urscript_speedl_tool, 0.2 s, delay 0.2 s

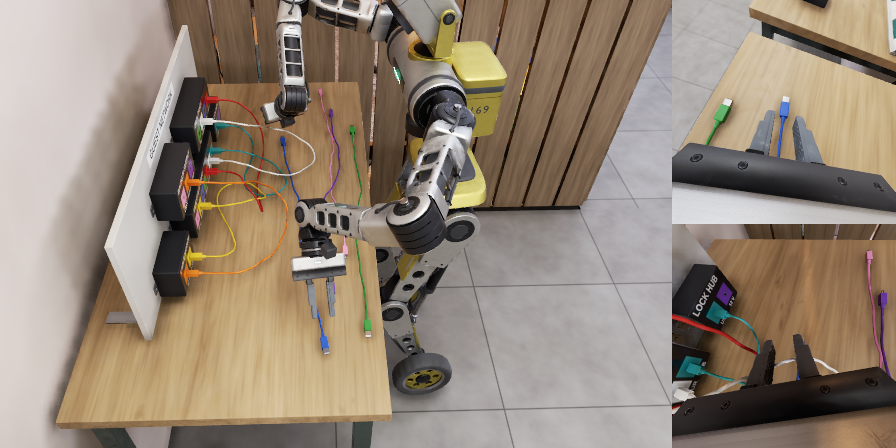R -169 927 1326, -31 71 64, 90 0 44, 26. L -27 975 694, 11 71 -70, -99 0 -15, 26. Base. Camera 1039, 0 72 70, 100 0 0

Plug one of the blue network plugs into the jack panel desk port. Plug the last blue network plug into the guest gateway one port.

speedl(in_tool([-0.054, 0.016, 0.054, -0.39, 0.01, 0.38]), a=5) # right
rq_move(195) # right
speedl(in_tool([0.011, 0.001, 0.010, 0.02, 0.00, -0.02]), a=5) # left
rq_move(195) # left
set_base([0.000, 0.000, 0.00])
